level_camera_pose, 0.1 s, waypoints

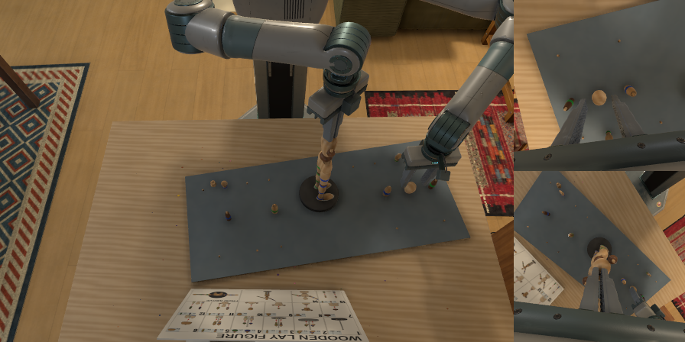R 129 750 504, 0 100 0, 74 0 67, 5. L 399 1015 508, 0 100 0, -100 0 -7, 49. Base. Camera 1089, -5 88 48, 100 6 0
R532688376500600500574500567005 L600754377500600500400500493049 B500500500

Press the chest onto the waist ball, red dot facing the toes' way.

R533688376500600500573500568000
